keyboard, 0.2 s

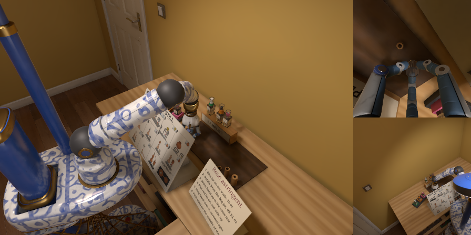R 40 947 896, 1 100 -1, -77 1 64, 21, tips 0 -17 146, 16 10 146, -17 9 146. Base. Camera 978, -3 68 74, 100 4 0

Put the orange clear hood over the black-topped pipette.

> x15 index 1 0 0
